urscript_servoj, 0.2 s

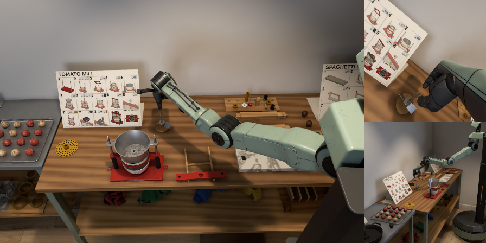R joints -51 58 47 -25 -77 43, 643 581 974, 0 0 -100, 99 13 0, 13, tips 20 32 148, 21 77 150, 8 53 89, -13 49 79. Torso joints 623. Base. Camera -423 375 1948, 70 7 -72, 8 -100 -2
servoj([-0.8887, 1.0037, 0.8274, -0.4385, -1.3499, 0.7547])
rq_move(225)
set_thumb([0.020, 0.032, 0.148])
set_index([0.021, 0.077, 0.150])
set_middle([0.008, 0.053, 0.089])
set_ring([-0.013, 0.049, 0.079])
set_torso([0.623])
set_base([0.000, 0.000, 0.0000])

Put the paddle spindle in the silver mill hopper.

servoj([-0.8953, 1.0098, 0.7709, -0.4654, -1.3215, 0.8031])
rq_move(219)
set_thumb([0.020, 0.031, 0.148])
set_index([0.021, 0.081, 0.150])
set_middle([0.008, 0.053, 0.090])
set_ring([-0.013, 0.049, 0.080])
